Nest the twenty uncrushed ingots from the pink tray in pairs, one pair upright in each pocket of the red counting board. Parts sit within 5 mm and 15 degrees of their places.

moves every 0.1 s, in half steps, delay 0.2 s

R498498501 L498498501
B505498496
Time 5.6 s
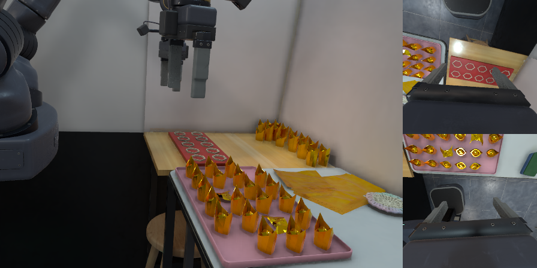C514 R493519397500600500538500407110e424427382 L478531506500600500462500593110e410435519

B517494486
B532489474
B542485466
B546483463
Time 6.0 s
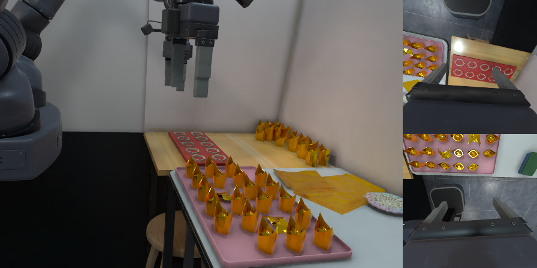C514 R498518393500600500534500406110e429427380 L486530503500600500466500594110e419435517

L500500498 B541484467
B530489476
hold
hold
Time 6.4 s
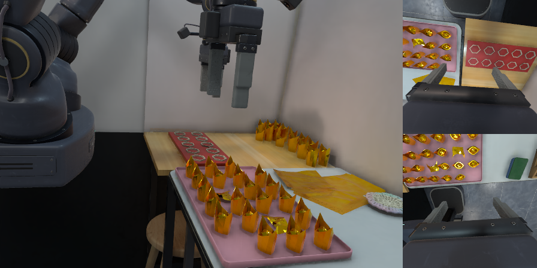C514 R511519383500600500526500404110e438427376 L508531492499600500474500597110e439435514

hold
hold
hold
hold
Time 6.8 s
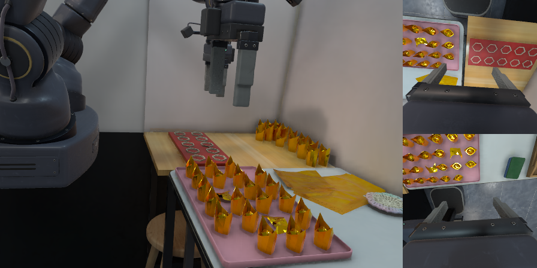C514 R510518382500600500525500403110e439427375 L509530491500600500475500597110e444435513

hold
hold
R502502502500492500500 L501502492500494500500
R508508503500484500500 L504504482500484500500
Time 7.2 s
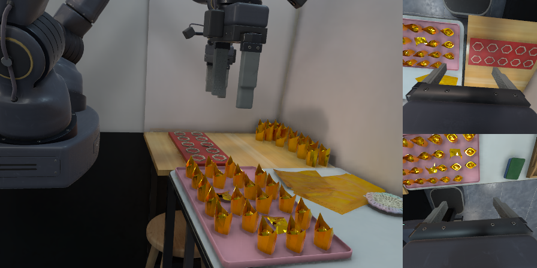C514 R511519382500600500525500403110e440427375 L510530491500600500475500597110e444435513

R516514504500474500500 L508508471500474500500
R520518504500468500500 L509510463500468500500
R522520505500464498500 L509510457500462500500
R520520503500462498500 L509510457500462498500
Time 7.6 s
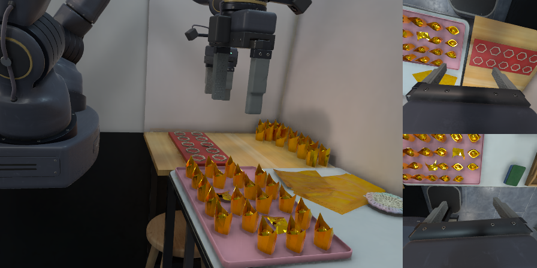C514 R513521382500600500539500408110e443427376 L511532487499600500462500592110e446436510

R520520503500462500500 L510510455500462498500
R522520505500462500500 L512512455500462500500
R521520507500462500500 L512512455500462500500
R520520504500464498500 L511510459500462498500
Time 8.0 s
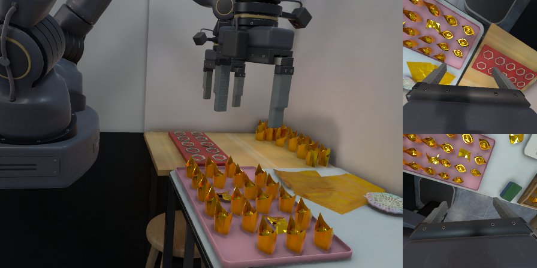C514 R519526383500600500565500424110e451429376 L514535476499600500435499576110e450438500

R522520505500462498500 L509510457498462498500
R522520505500462500500 L509510457498464500500
R522520505498462500500 L511512457500464500500
R522520505498462498500 L509512457500462500500
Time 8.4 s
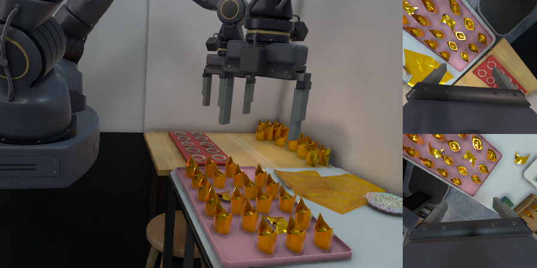C514 R524531384500600500583500445110e457432376 L517537467500600500417500555110e453441492

R520518504500464498500 L509510457500462498500
R519518506500464500500 L509510457498462498500
R522520505500462500500 L511510457500464500500
R521520507500462500500 L511510459500464500500
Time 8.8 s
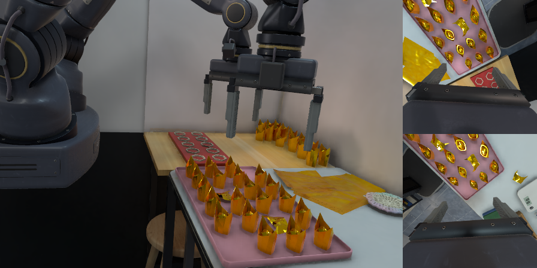C514 R528535384500600500594500466110e461434376 L519540458500600500406500533110e455443485

R522520505500462498500 L512512455500462498500
R520520504500464498500 L509510459500462498500
R520518504500464498500 L509510457498464500500
R519518506500464500500 L511510459498466500500
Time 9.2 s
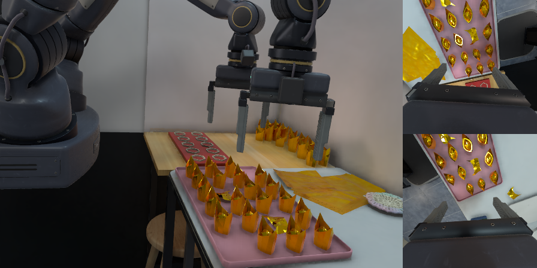C514 R533540385500600500600500494110e467438375 L522542449500600501400500506110e457448477

R518516504500470500500 L508510465500470498500
R516514504500474500500 L506506470500474498500
R508508503500482498500 L504502482500482500500
R504504502500488498500 L502502488498488500500
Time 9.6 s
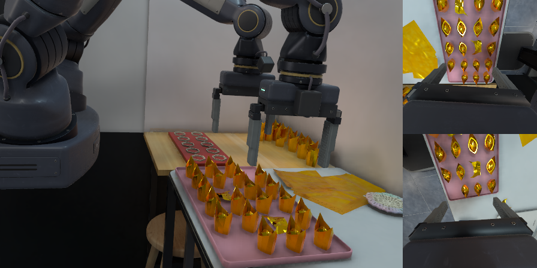C514 R538544386500600500598500518110e472442375 L525545441500600501402500482110e458453469

hold
hold
R498498502
hold
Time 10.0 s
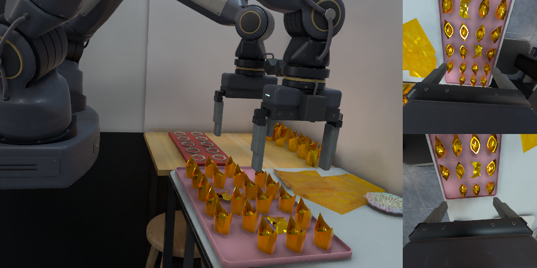C514 R539545386501600501597499525110e474443374 L525545438500600500403500475110e459455467

hold
hold
hold
R496496503 L496496501
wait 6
R494510499498500500460 L484512496500504500460
R488526498498502500460 L467526490500510500460
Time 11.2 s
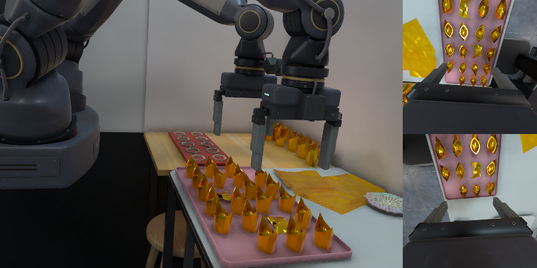C514 R539545386501600501597499525110e474443374 L525545438500600500403500475110e459455467

R480544496500502500460 L446544479500518500460
R477556493500502500500 L433556471500522500460
R476554495500502500500 L433556473502520500460
R480546498500502500460 L442546479500518500463
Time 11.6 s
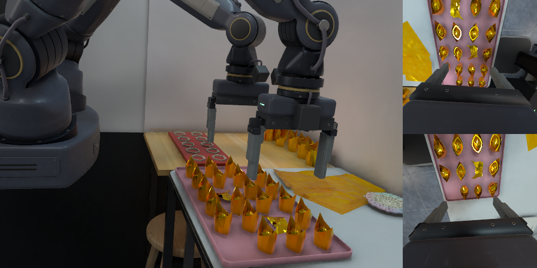C514 R537550386500600500597500524109e475444374 L519550436500600500402500482093e457454466

R484530498500502500462 L460532485500514500500
R490518499 L473520491500508500500
R494508499
hold
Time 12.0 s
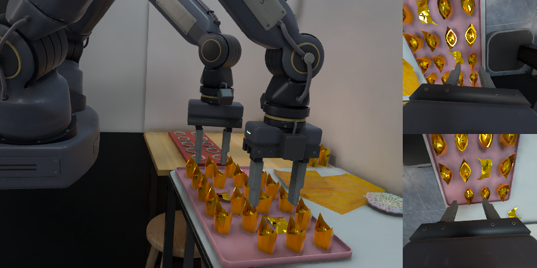C514 R533560385500600500597500523052e478447373 L508561431500600501400500495042e454454462

R498498502 L498498502
hold
hold
hold
R498522502 L498520500
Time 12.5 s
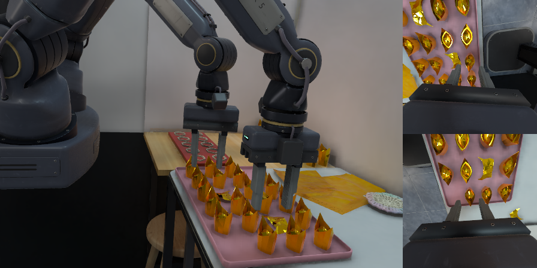C514 R533562385500600500597500523042e478447373 L506562430500600501400500496042e454454461

R498546502 L498546500
R498560500 L498562500500498500500
R498558500500500500489 L500558502498498500489
R498544502 L498544502
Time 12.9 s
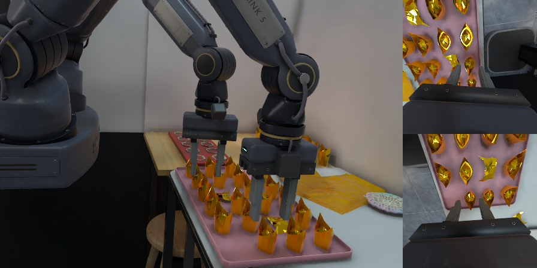C514 R533568385500600500597500523042e481450373 L506568430500600501400500496042e455456460

R498526502 L498526502
R498510502 L496510501
hold
L498500502
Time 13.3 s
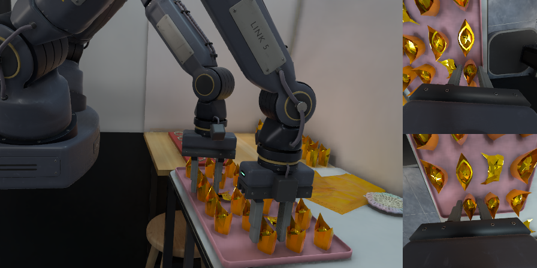C514 R533577385500600500597500523032e486456373 L506577430500600500400500495032e458462458

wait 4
R498498500
hold
hold
hold
R498476502 L498478500
R498452504 L498454502
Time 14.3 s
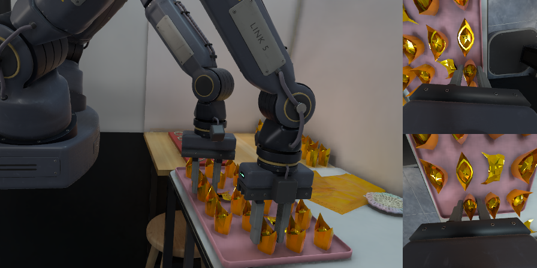C514 R533577384500600500597500523032e486456373 L506577430500600500400500495031e459462458

R494424515 L498424514
R490412531 L498410532500498500500
R484422561 L498422560500496500500
R477446586 L501446585502496500500
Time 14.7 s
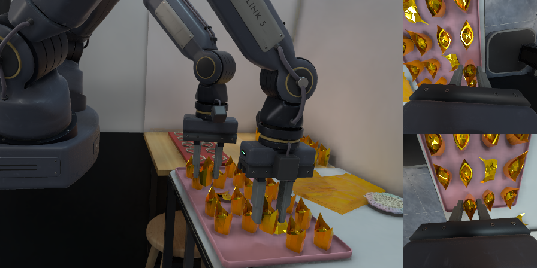C514 R532565386500600500597500523032e482450374 L506566432500600500400500495031e456457460

R473470603 L503470603502494500500e498464564
R471488605 L501488607500494500500
R470496609 L502496609500494500500
R468498609500498500500 L501498607500494500500
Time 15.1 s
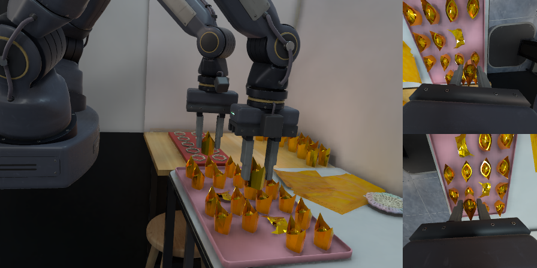C514 R528556404500600500597500523032e476443380 L507556450500600500400500491031e452446472

R468500609 L501498605500494500500
R468500611 L501498607500494500500
R470498607 L501498603502494500500
R470498609 L501498605502494500500
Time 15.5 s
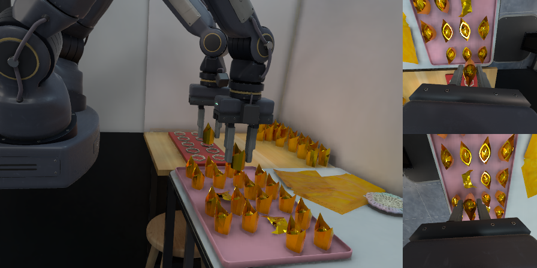C514 R521556427500600500597500524032e478441391 L507556472500600500401500487031e453442485

R470498611 L501498603500494500500
R470498611500498500500 L501498603500494500500
R470498607 L501500601500494500500
R471498605 L502498597500494500500
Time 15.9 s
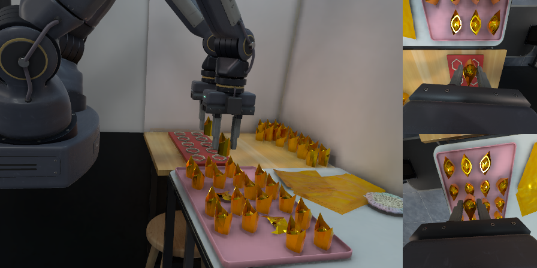C514 R515556450500600500597500524032e481442404 L508555494500600500401500483031e453441496

R470500607 L502498597
R470500609 L500498597502496498500
R470500609 L500498597502494498500
R471498601 L501500591500494500500
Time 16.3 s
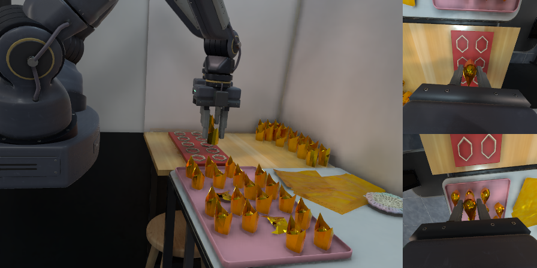C514 R510556473500600500597500524032e481445419 L509555515500600500402500480031e454441508

R475500588 L502500579500496500500
R479500572 L500500563500496500500
R486502549 L501500542
R490502531 L498502528502498500500
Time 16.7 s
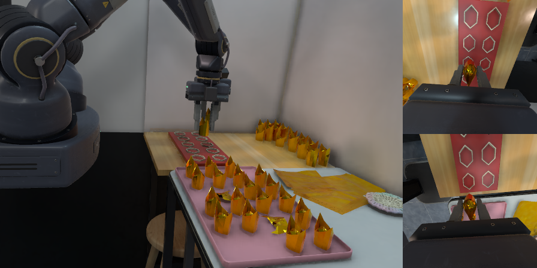C514 R504556493500600500597500525032e480450434 L509556533500600500403500476031e454443517

R494502513502498500500
L498498502
R500498498
hold
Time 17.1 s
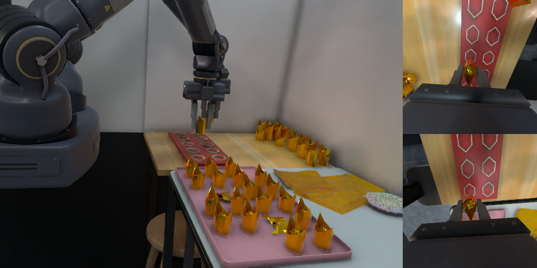C514 R502556499500600500597500525032e480453439 L509556538500600501403500475031e454444520

hold
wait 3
R499500494 L501498496
hold
R501498496
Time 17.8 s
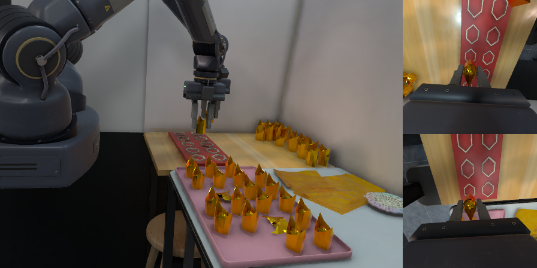C514 R503556499500600500597500525032e480453439 L509556538500600501403500475031e454444520

hold
L498500498
hold
hold
hold
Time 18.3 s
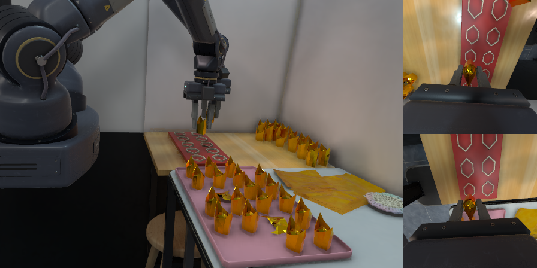C514 R503556499500600500597500525032e480453439 L510556538500600501403500475031e454444520

hold
R496530499500500498500 L496528498498498500500
R494560503 L496560498
R496578503 L496582499
R498578500500502500510 L498580498500500500511
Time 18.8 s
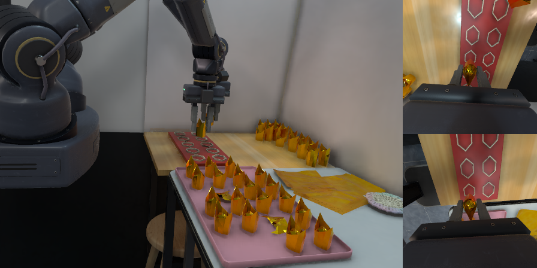C514 R502561499500600500597500525032e480454440 L509560538500600500403500474031e455445520

R498558498 L498560498
R498536498 L498538498
R498514498 L498514500
R498504498
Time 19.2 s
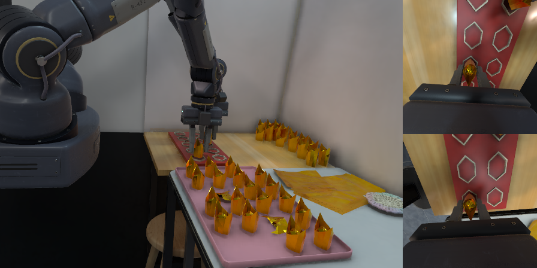C514 R502575500500600500597500525032e483462445 L509575538499600500403499474031e463454522

L498498498
hold
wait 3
R498476498 L498476498
R501450496 L499450496e476472501
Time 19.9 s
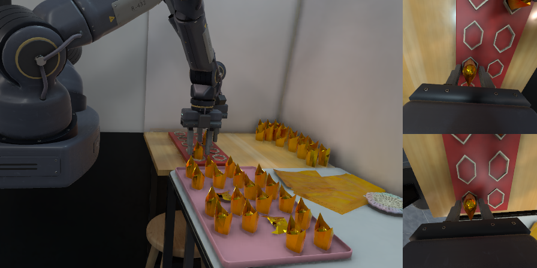C514 R502576500500600500597500525042e483463446 L509577538500600500404500474042e464456522

R504424480 L498422484
R511412457 L498412466500502500500
R523426428 L502424440
R530452407 L500450423500504500500
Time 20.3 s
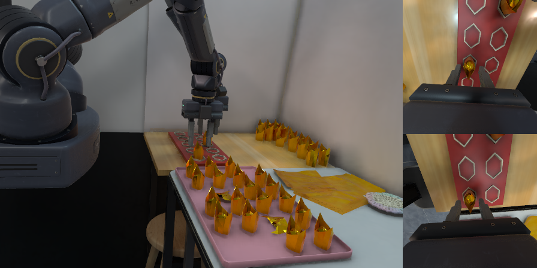C514 R503567498500600500597500525042e482458442 L509568537500600500403500474042e459450521

R536474394 L501472413500504500500
R536486392500502500500 L500488407500504500500
R538496390 L498496403500504500500
R538498388498502500500 L498498403500506500500
